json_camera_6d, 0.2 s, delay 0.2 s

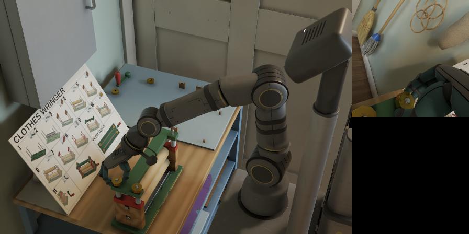R -164 177 1431, 2 76 65, -99 12 -11, 23, tips 13 21 104, 17 57 106, 4 56 105. Base. Camera 1249, -1 -76 -65
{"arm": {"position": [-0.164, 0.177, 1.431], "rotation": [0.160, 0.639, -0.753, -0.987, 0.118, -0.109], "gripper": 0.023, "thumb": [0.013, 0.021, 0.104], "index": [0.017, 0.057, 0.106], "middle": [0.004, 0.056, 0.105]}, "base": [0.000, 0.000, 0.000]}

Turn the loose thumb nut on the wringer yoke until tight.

{"arm": {"position": [-0.164, 0.177, 1.430], "rotation": [-0.507, 0.565, -0.651, -0.862, -0.325, 0.389], "gripper": 0.008, "thumb": [0.014, 0.032, 0.101], "index": [0.017, 0.047, 0.103], "middle": [0.004, 0.052, 0.104]}, "base": [0.000, 0.000, 0.000]}
